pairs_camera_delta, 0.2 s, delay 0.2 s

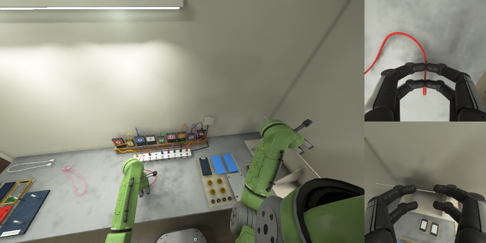R 514 78 556, 79 15 59, 34 69 -64, 30, tips 19 -23 131, 18 23 131, -18 23 130, -18 -23 131. L -219 388 716, 0 72 70, 36 65 -67, 0, tips 18 7 132, 18 -6 132, -18 -8 131, -18 8 131. Base. Camera 807, 0 -72 -69

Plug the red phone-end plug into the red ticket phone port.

R: position x=-59 y=-12 z=+31 rotation rx=+15.5 ry=+14.5 rz=-17.0 thumb thumb_x=+0 thumb_y=+0 thumb_z=+0 index index_x=+0 index_y=+0 index_z=+0 middle middle_x=+0 middle_y=+0 middle_z=+0 ring ring_x=+0 ring_y=+0 ring_z=+0 | L: position x=+11 y=-21 z=-25 rotation rx=+14.3 ry=-3.2 rz=-8.3 grip=+1 thumb thumb_x=+0 thumb_y=-12 thumb_z=-9 index index_x=+0 index_y=+19 index_z=-13 middle middle_x=+0 middle_y=+16 middle_z=-11 ring ring_x=+0 ring_y=-16 ring_z=-11 | base forward=+0 left=+0 turn_left=+0.0
